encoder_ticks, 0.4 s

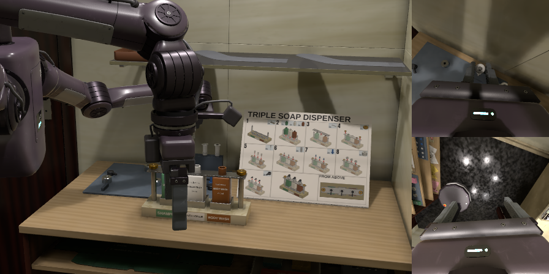R joints 0 135 -5 104 -71 42 109, 390 -469 368, 0 0 -100, 0 -100 0, 110. L joints 47 46 -20 48 -17 -82 -85, 576 689 188, -4 70 -71, 100 6 0, 23. Torso joints 758. Base. Camera 304 -1304 721, 15 95 -28, 99 -16 1
2049,3581,1986,3233,1235,2524,3287,110,2580,2571,1819,2595,1853,1114,1077,23,758,0,0,2048

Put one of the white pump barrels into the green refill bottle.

2050,3581,1985,3233,1234,2524,3287,110,2446,2571,1976,2819,1762,1012,1081,21,758,0,0,2048
